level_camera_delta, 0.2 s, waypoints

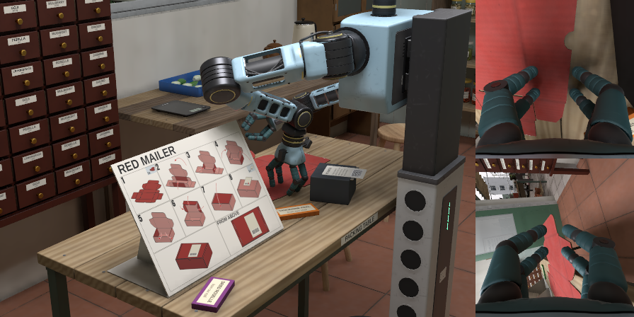R 27 688 2262, -90 37 -24, 36 93 8, 20, tips 19 -18 131, 19 18 131, -19 18 131, -19 -18 131. L 126 717 1818, -13 99 11, 73 17 -66, 45, tips 19 31 131, 19 -31 131, -19 -31 131, -19 31 131. Base. Camera 739, 0 33 94, 100 1 0

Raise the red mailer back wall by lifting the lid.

R500500500500500500499t500500500i500500500m500500500r500500500 L490502508503500503501t500500499i500500500m500500500r500500500 B500500500
